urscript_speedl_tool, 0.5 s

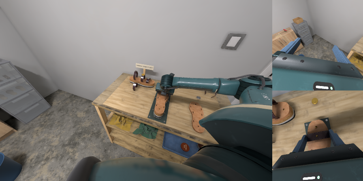R 203 442 500, 21 83 52, 93 0 -37, 74. L -536 90 69, -51 29 81, 84 39 39, 110. Base. Head -26 40. Camera 1325, 0 64 77, 100 0 0

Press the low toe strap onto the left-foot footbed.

speedl(in_tool([-0.005, 0.000, 0.009, -0.01, -0.01, 0.00]), a=5) # right
rq_move(56) # right
speedl(in_tool([0.000, 0.000, 0.000, 0.00, 0.00, 0.00]), a=5) # left
rq_move(0) # left
set_base([0.000, 0.000, 0.000])
set_head([0.00, 0.00])
